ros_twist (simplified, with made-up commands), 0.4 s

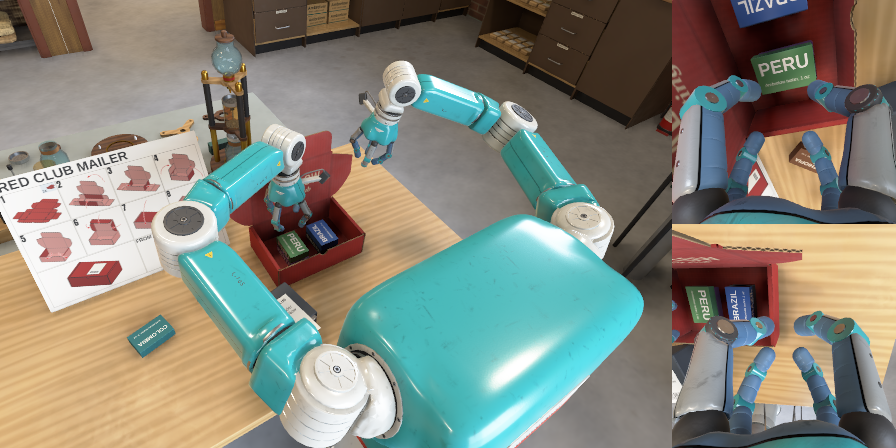R 510 -148 245, 22 10 -97, -71 -66 -23, 27, tips 0 -20 123, 20 0 123, 0 20 123, -20 0 123. L 508 70 145, 2 -6 -100, -87 -50 2, 56, tips 0 34 124, 34 0 124, 0 -35 124, -33 0 123. Base. Camera -119 420 861, 55 -43 -71, -55 -83 8

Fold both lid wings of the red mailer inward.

right_twist: {linear: {x: 0.000, y: 0.000, z: 0.000}, angular: {x: 0.00, y: 0.00, z: 0.00}}
right_gripper: {position: 0.028}
right_thumb: {thumb_x: 0.000, thumb_y: 0.000, thumb_z: 0.000}
right_index: {index_x: 0.000, index_y: 0.000, index_z: 0.000}
right_middle: {middle_x: 0.000, middle_y: 0.000, middle_z: 0.000}
right_ring: {ring_x: 0.000, ring_y: 0.000, ring_z: 0.000}
left_twist: {linear: {x: 0.005, y: 0.061, z: 0.074}, angular: {x: -0.15, y: 0.01, z: 1.17}}
left_gripper: {position: 0.032}
left_thumb: {thumb_x: 0.000, thumb_y: -0.022, thumb_z: -0.005}
left_index: {index_x: -0.027, index_y: 0.000, index_z: -0.007}
left_middle: {middle_x: 0.000, middle_y: 0.029, middle_z: -0.007}
left_ring: {ring_x: 0.025, ring_y: 0.000, ring_z: -0.005}
cmd_vel: {linear: {x: 0.000, y: 0.000}, angular: {z: 0.000}}
